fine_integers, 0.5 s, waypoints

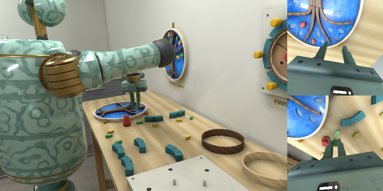R 431 5 95, -1 -1 -100, 68 -73 0, 15. L 562 278 101, 2 0 -100, 26 96 0, 48. Base. Camera -104 -859 416, 54 80 -26, 81 -58 -8
43119,537,9488,29212,11469,-223,1472,56166,27804,10057,4169,30915,13,4772,0,0,0

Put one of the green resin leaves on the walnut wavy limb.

43630,10561,5272,26153,17379,-78,0,55733,32559,10005,3801,31134,34,4772,-6,-7,2
